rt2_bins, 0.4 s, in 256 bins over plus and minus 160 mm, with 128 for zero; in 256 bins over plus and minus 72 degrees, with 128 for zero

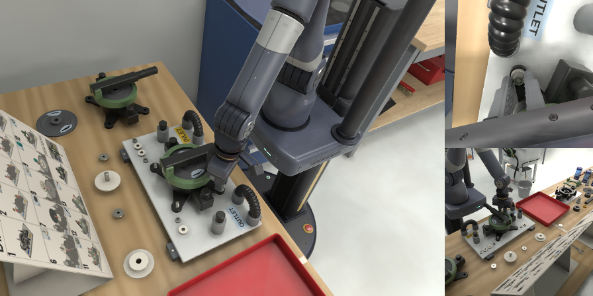R 371 142 34, 0 0 -100, 84 54 0, 17. Base. Camera 709 546 740, -42 -53 -74, -86 50 13

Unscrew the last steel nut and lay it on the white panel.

0 127 128 128 128 128 43 236 128 128 128
